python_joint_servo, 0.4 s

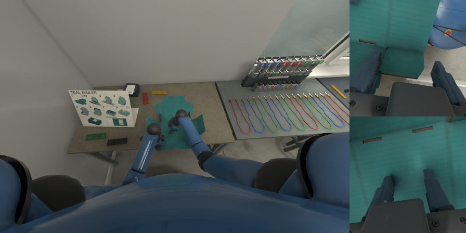R joints -18 14 75 19 -82 -71, 500 1 19, 2 35 -94, 100 -4 1, 50. L joints -23 -4 106 0 -102 -69, 380 89 55, 0 0 -100, -100 3 0, 84. Torso joints 727. Base. Camera 94 -5 859, 53 -4 -85, -7 -100 0
right.servo_j([-0.322, 0.246, 1.309, 0.333, -1.431, -1.240])
right.gripper.move(0.050)
left.servo_j([-0.395, -0.073, 1.854, 0.004, -1.788, -1.204])
left.gripper.move(0.084)
torso.move(0.727)
base.move(0.000, 0.000, 0.000)

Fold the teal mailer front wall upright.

right.servo_j([-0.322, 0.253, 1.264, 0.331, -1.402, -1.250])
right.gripper.move(0.051)
left.servo_j([-0.367, -0.006, 1.783, 0.006, -1.780, -1.229])
torso.move(0.726)
